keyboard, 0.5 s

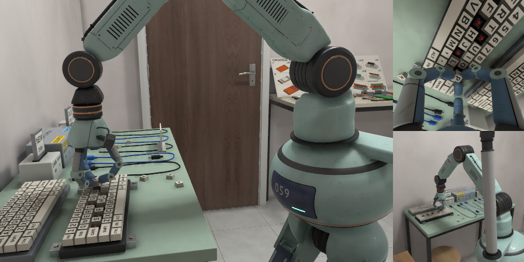R -234 280 689, -1 100 0, -98 -1 -21, 16, tips 0 -16 132, 13 8 132, -15 8 132. Base. Camera 1173, -1 23 97, 100 2 0

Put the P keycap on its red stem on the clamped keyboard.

> f11 s1 x3 index 1 1 1 middle -1 0 1
